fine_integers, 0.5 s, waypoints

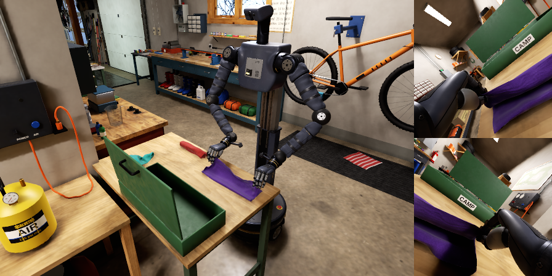R 461 -17 58, 60 3 -80, 80 3 61, 0, tips 18 40 124, 21 51 126, 7 46 125, -12 47 122, -28 49 109. L 456 320 62, 60 5 -80, -80 3 -60, 0, tips 15 -44 124, 23 -53 126, 3 -48 124, -13 -47 122, -28 -49 110. Base. Camera 1371 953 926, -59 -66 -46, -74 68 -2
46068,-1731,5792,18207,18864,6421,0,1786,4025,12439,2140,5132,12594,714,4638,12489,-1237,4709,12188,-2758,4874,10912,45586,32048,6234,-18206,18406,-5515,0,1497,-4353,12413,2296,-5266,12642,342,-4760,12449,-1286,-4705,12159,-2793,-4910,10967,0,0,0

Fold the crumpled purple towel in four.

45310,-1748,5084,18179,18853,6424,0,1944,7188,10823,1911,3149,11669,466,3788,11986,-1237,4703,12189,-2759,4955,10905,44853,32029,5439,-18188,18386,-5539,0,1910,-7279,10866,1861,-3048,11592,451,-4140,12122,-1284,-4754,12155,-2785,-4907,10968,2,0,-1
